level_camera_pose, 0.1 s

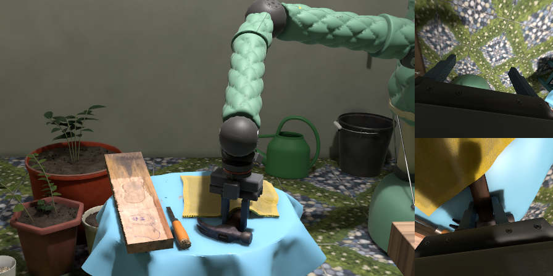R 81 578 1092, 0 100 0, 93 0 -36, 32. L 966 366 1039, 0 100 0, -100 0 -8, 110. Camera 1016, 1 33 95, 100 -3 0
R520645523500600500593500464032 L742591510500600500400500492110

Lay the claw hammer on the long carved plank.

R520644522500600500593500464022 L741591510500600500400500492110
